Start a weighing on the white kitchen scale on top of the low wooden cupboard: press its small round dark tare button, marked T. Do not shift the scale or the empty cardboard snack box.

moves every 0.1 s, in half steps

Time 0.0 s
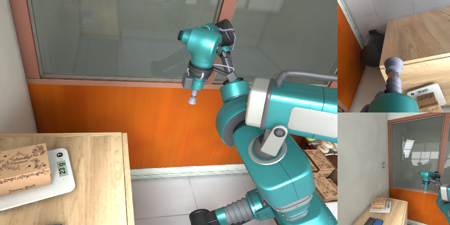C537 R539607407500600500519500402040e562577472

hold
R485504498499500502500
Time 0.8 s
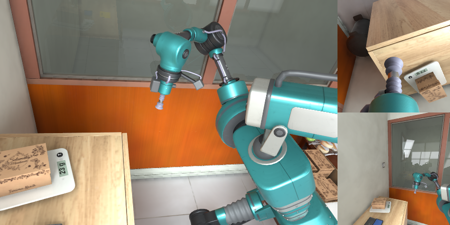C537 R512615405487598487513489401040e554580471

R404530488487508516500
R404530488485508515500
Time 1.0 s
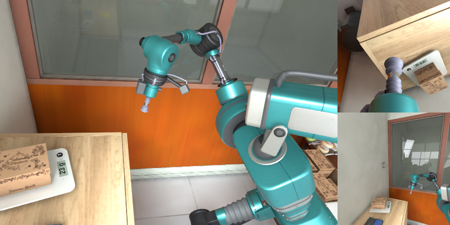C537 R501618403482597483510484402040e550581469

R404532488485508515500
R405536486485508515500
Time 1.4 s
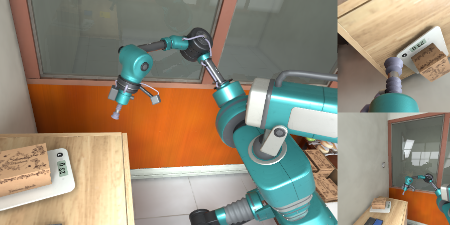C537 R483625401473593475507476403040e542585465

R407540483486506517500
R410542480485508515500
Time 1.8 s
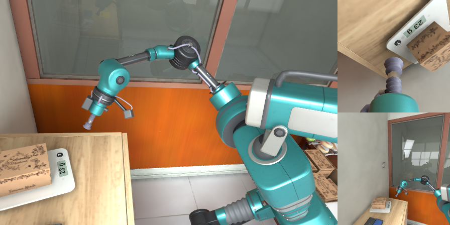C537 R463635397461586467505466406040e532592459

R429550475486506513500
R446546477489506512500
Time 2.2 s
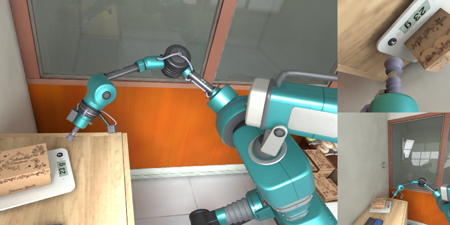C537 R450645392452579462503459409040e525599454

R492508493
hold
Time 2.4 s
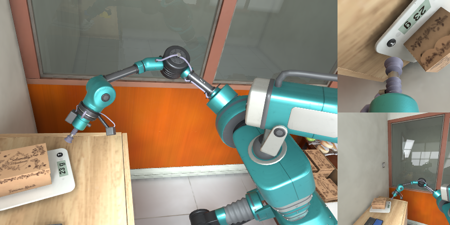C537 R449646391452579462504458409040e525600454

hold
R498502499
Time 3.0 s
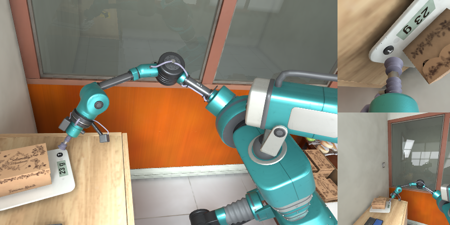C537 R444652388452579462504458409040e521604450

R480532487e485528482
R484524487e488522484
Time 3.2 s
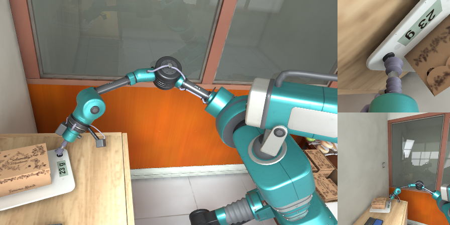C537 R442655386452579462504458409040e519608447

R488518489e491522491
R490516492e491526495
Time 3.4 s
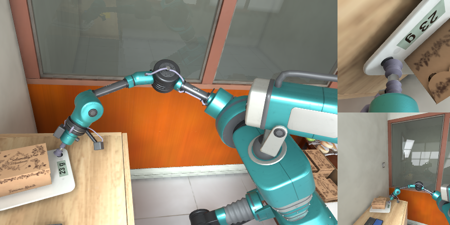C537 R441657385452579462504458409040e518610446

Re495518497
hold
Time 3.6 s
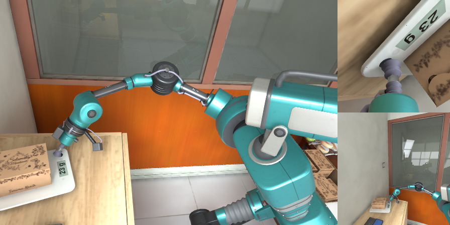C537 R441657385452579462504458409040e517612446

hold
R511490509
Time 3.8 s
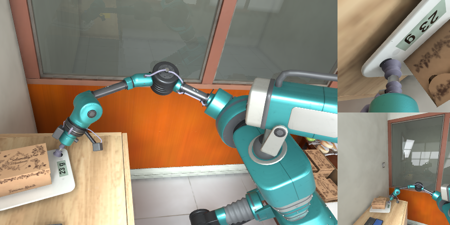C537 R441657385452579462504458409040e517612446

R523472517
R539454524
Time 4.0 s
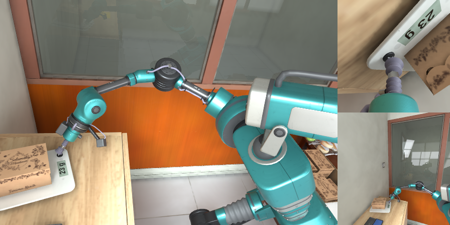C537 R444653387452579462504458409040e519610449

R551440528
R560438528
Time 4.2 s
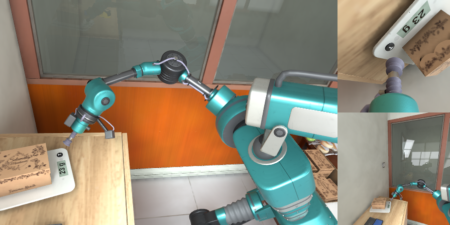C537 R450646391451579462504458409040e523605454

R562444528
R564446524
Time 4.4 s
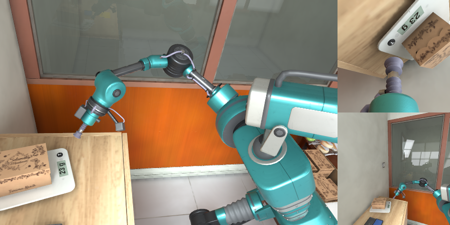C537 R456641393451578462504458409040e528601460

R567448523
R566454521
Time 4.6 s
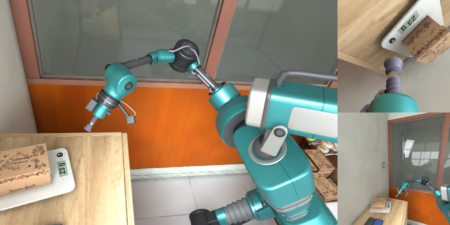C537 R463635395451578462504458409040e533597465

R562460516e537490536
R549470511
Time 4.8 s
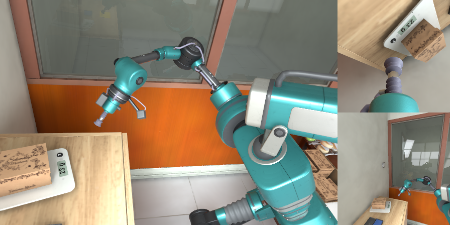C537 R472630397451578462504458409040e537596469

R534480509
R516490504
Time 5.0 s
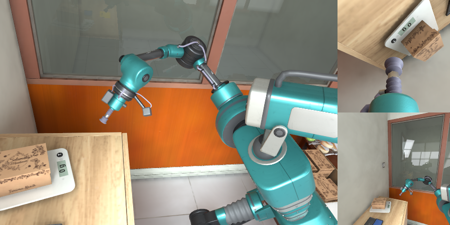C537 R474628398451579462504458409040e540596471

R504498500
hold
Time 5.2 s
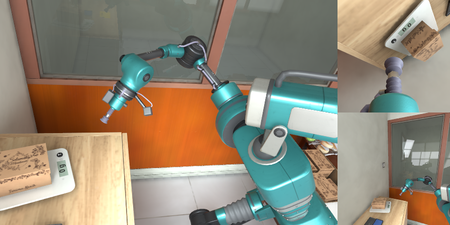C537 R475628398452579462504458409040e540596471

hold
hold
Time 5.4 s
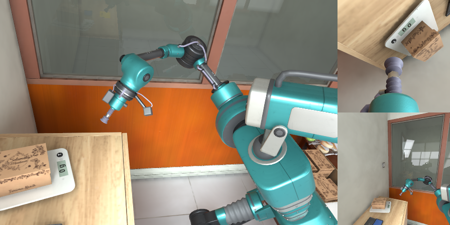C537 R475628398452579462504458409040e540595471

hold
hold
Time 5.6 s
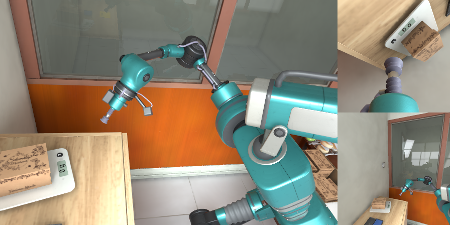C537 R475628398452579462504458409040e540595471

hold
hold
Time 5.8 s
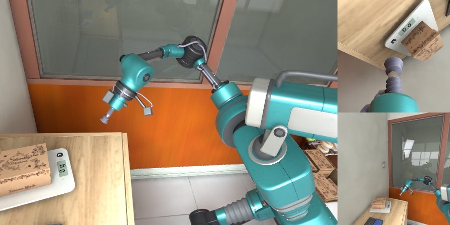C537 R475628398452579462504458409040e540596471

done
